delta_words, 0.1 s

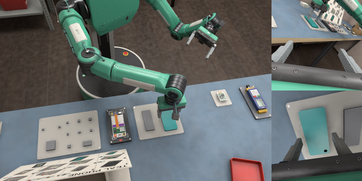R 159 898 495, 0 100 0, -98 0 -18, 71. L 328 841 831, -52 19 -83, -83 -34 45, 110. Base. Camera 1755, 1 82 57, 100 -2 0

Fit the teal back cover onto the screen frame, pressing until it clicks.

R near 1 L right 0 tipaway 0 B500500500
